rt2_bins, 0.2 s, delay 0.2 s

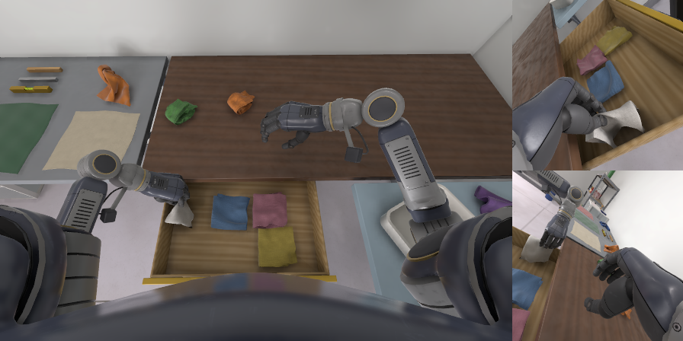R 402 -51 972, 8 38 -92, 20 90 39, 40, tips 15 19 125, 21 74 125, 4 74 125, -13 75 122, -28 77 109. L 297 239 794, 0 2 -100, 0 100 2, 0, tips 15 -38 126, 21 -54 127, 4 -50 127, -12 -47 122, -28 -49 109. Base. Head 0 63. Camera 95 0 1413, 45 0 -89, 0 -100 0

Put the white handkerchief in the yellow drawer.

0 128 128 128 128 128 128 148 128 128 128 128 128 128 128 128 128 128 128 128 128 128 128 128 122 123 135 129 128 255 128 128 128 128 128 128 128 128 128 128 128 128 128 128 128 128 128 128 128 128
